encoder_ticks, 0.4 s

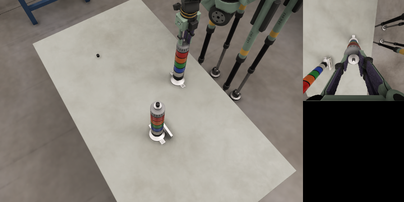R joints 66 122 -55 122 -44 97 160, 517 65 326, 0 0 -100, -100 1 0, 27. Torso joints 613. Base. Camera 1010 578 1117, -24 -38 -89, -84 55 -1
2804,3441,1425,3440,1545,3156,3868,27,613,0,0,2048

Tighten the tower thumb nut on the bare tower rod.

2711,3326,1460,3441,1487,3258,3513,42,614,0,0,2048
